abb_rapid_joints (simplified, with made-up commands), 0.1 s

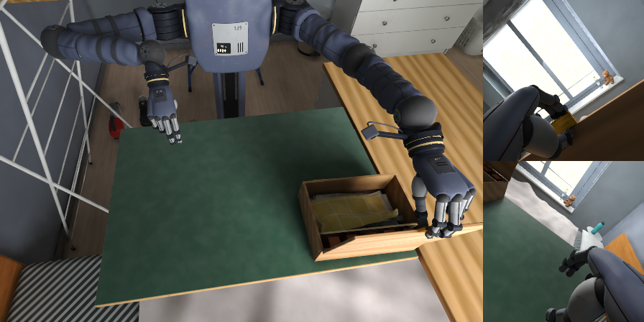R joints 103 65 -91 136 -122 73 -107, 477 -190 182, 16 7 -98, 98 8 17, 60, tips 15 10 125, 24 84 126, 6 84 125, -10 40 66, -21 39 60. L joints 92 26 -63 36 56 -36 13, 869 321 305, 57 1 -82, -82 -1 -57, 10, tips 16 -37 122, 23 -62 124, 6 -61 123, -10 -40 64, -21 -39 57. Torso joints 579. Base. Camera 1033 -50 799, -57 6 -82, 9 100 0
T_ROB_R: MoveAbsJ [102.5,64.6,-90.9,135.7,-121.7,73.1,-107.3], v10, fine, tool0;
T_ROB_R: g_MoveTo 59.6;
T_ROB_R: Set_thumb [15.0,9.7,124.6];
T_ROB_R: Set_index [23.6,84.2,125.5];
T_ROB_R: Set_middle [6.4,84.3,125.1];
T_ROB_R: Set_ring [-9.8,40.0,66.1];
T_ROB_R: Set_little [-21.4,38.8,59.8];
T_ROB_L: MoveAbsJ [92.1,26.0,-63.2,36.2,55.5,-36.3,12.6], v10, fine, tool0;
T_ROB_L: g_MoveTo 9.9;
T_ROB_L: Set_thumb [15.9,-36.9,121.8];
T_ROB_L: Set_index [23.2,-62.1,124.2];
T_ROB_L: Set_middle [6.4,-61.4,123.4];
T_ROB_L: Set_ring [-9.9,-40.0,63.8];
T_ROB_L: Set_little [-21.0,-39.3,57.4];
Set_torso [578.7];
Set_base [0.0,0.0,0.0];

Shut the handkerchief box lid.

T_ROB_R: g_MoveTo 59.9;
T_ROB_R: Set_thumb [14.8,9.4,124.6];
T_ROB_R: Set_index [23.6,84.5,125.5];
T_ROB_R: Set_middle [6.4,84.5,125.1];
T_ROB_R: Set_ring [-9.8,39.9,66.1];
T_ROB_R: Set_little [-20.8,38.8,59.2];
T_ROB_L: MoveAbsJ [92.0,26.0,-63.2,36.3,55.5,-36.2,12.6], v10, fine, tool0;
T_ROB_L: g_MoveTo 0.0;
T_ROB_L: Set_thumb [16.3,-39.0,121.4];
T_ROB_L: Set_index [22.9,-59.1,123.4];
T_ROB_L: Set_middle [6.4,-59.5,123.2];
T_ROB_L: Set_ring [-9.9,-40.0,60.8];
T_ROB_L: Set_little [-20.3,-39.7,55.3];
